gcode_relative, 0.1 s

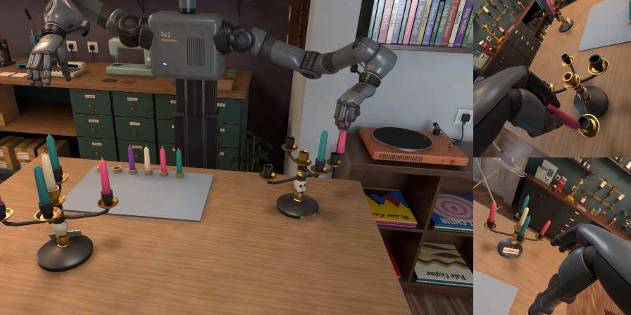R 522 -299 1254, 15 13 -98, 99 -8 14, 96, tips 17 -13 122, 29 106 123, 6 107 125, -18 107 121. L 450 585 1148, 1 -1 -100, -70 72 -1, 9, tips 17 -33 124, 25 -59 124, 6 -57 125, -14 -43 56. Camera 1568 350 1557, -89 -8 -44, -11 99 3

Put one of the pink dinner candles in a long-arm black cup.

T2 G91 G1 X-3.4 Y-4.5 Z-3.1 A-0.1 B0.2 C0.0 S0.0
T2 M100 (index) -0.5 1.2 -0.1
